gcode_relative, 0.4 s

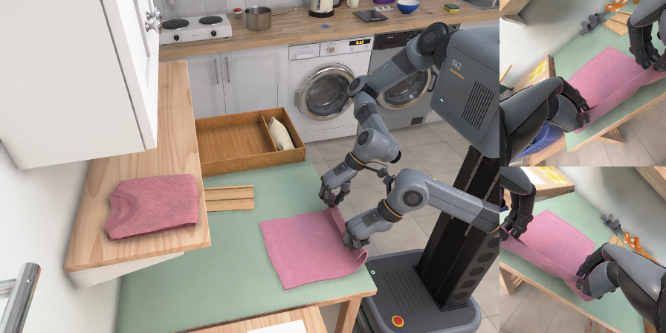R 445 -9 894, -3 3 -100, 100 1 -3, 0, tips 17 41 122, 25 59 124, 6 56 123, -14 43 56. L 439 153 893, -3 -4 -100, -100 -3 4, 1, tips 17 -39 123, 24 -57 124, 6 -56 123, -14 -43 56. Base. Camera 803 715 1699, -10 -76 -64, -98 17 -5

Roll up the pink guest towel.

T1 G91 G1 X-13.4 Y-0.3 Z3.0 A-0.2 B1.5 C0.0 S0.0
T2 G91 G1 X-13.3 Y-0.3 Z3.5 A-0.3 B1.5 C0.0 S0.0
